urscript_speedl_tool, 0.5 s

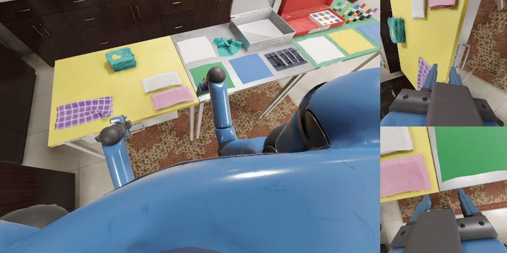R 78 647 512, -12 93 36, 95 0 31, 69. L -336 643 324, -21 74 64, 23 67 -71, 31. Base. Camera 1560, -1 91 42, 100 1 0

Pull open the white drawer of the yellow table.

speedl(in_tool([0.000, 0.000, 0.000, 0.00, 0.00, 0.00]), a=5) # right
rq_move(68) # right
speedl(in_tool([0.000, 0.000, 0.000, 0.00, 0.00, 0.00]), a=5) # left
rq_move(170) # left
set_base([-0.033, -0.026, 0.028])
